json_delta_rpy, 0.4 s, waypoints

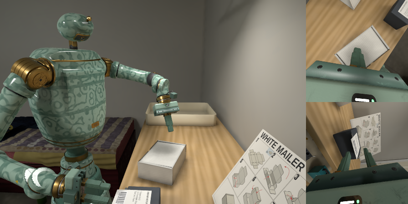R 448 -346 89, 94 30 -15, 14 4 99, 40. L 547 23 181, 34 -34 -88, -77 -64 -6, 0. Base. Camera 786 -781 502, -36 90 -23, 93 37 -1

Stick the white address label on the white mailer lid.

{"right": {"position": {"x": 26.1, "y": 9.3, "z": -7.4}, "rotation": {"roll": 0.4, "pitch": -1.8, "yaw": 0.0}, "grip": 0.34}, "left": {"position": {"x": 0.4, "y": -0.4, "z": -0.3}}, "base": {"forward": 0.0, "left": 0.1, "turn_left": 0.0}}
